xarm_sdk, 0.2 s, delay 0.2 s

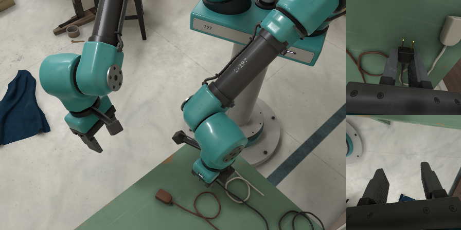R 788 -188 910, 2 26 -97, 99 -11 -1, 56. L 727 71 815, -4 -4 -100, -94 35 3, 21. Camera 1079 133 1546, -53 -25 -81, -43 90 0
right.set_servo_cartesian([787.6, -187.9, 910.3, -179.6, -14.8, 83.4])
right.set_gripper_position(506)
left.set_servo_cartesian([727.1, 70.8, 815.1, 178.5, -2.8, -110.5])
left.set_gripper_position(188)

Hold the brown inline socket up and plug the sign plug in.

right.set_servo_cartesian([795.7, -133.5, 886.8, -179.6, -14.8, 83.4])
left.set_servo_cartesian([732.4, 94.3, 853.3, 172.0, -13.2, -101.3])
left.set_gripper_position(0)
